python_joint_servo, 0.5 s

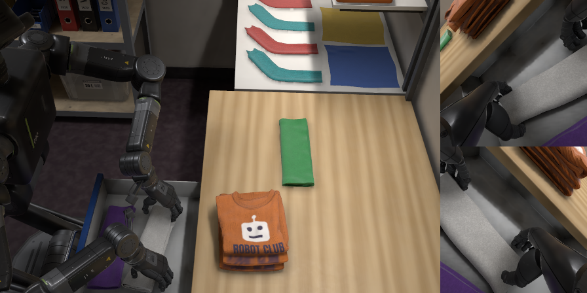R joints 27 56 -46 116 39 -74 43, 385 -259 714, -28 -3 -96, 96 9 -28, 59, tips 15 10 124, 21 84 126, 4 84 125, -12 84 121, -28 86 109. L joints 77 10 -106 99 47 -76 95, 385 -48 716, -27 3 -96, -96 8 27, 66, tips 15 -10 124, 22 -91 122, 5 -90 123, -12 -84 122, -28 -86 109. Torso joints 248. Base. Camera 623 -945 2009, -3 68 -74, 100 5 0
right.servo_j([0.474, 0.972, -0.799, 2.031, 0.689, -1.284, 0.758])
right.gripper.move(0.059)
right.move_thumb(0.015, 0.010, 0.124)
right.move_index(0.021, 0.084, 0.126)
right.move_middle(0.004, 0.084, 0.125)
right.move_ring(-0.012, 0.084, 0.121)
right.move_little(-0.028, 0.086, 0.109)
left.servo_j([1.337, 0.179, -1.848, 1.732, 0.812, -1.324, 1.659])
left.gripper.move(0.066)
left.move_thumb(0.015, -0.010, 0.124)
left.move_index(0.022, -0.091, 0.122)
left.move_middle(0.005, -0.090, 0.123)
left.move_ring(-0.012, -0.084, 0.122)
left.move_little(-0.028, -0.086, 0.109)
torso.move(0.248)
base.move(0.000, 0.000, 0.000)

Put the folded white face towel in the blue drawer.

right.servo_j([0.477, 0.966, -0.796, 2.022, 0.675, -1.269, 0.756])
right.gripper.move(0.058)
right.move_index(0.021, 0.084, 0.125)
right.move_middle(0.005, 0.084, 0.125)
left.servo_j([1.337, 0.182, -1.849, 1.723, 0.794, -1.314, 1.656])
left.gripper.move(0.061)
left.move_thumb(0.015, -0.010, 0.125)
left.move_index(0.022, -0.086, 0.125)
left.move_middle(0.004, -0.086, 0.126)
left.move_ring(-0.013, -0.083, 0.122)
